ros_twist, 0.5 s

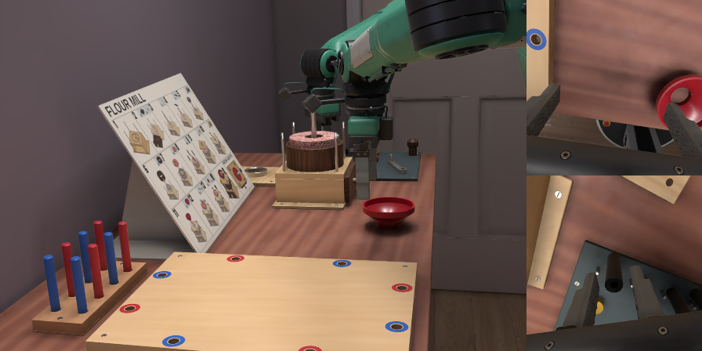R 584 -239 871, 0 0 -100, 53 -85 0, 34. L 428 248 925, 0 0 -100, -1 -100 0, 110. Base. Camera 317 1379 1253, 24 -93 -26, -97 -24 -6

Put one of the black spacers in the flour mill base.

right_twist: {linear: {x: -0.001, y: 0.001, z: -0.012}, angular: {x: 0.00, y: 0.00, z: 0.00}}
right_gripper: {position: 0.000}
left_twist: {linear: {x: 0.000, y: 0.000, z: 0.000}, angular: {x: 0.00, y: 0.00, z: 0.00}}
left_gripper: {position: 0.110}
cmd_vel: {linear: {x: 0.000, y: 0.000}, angular: {z: 0.000}}
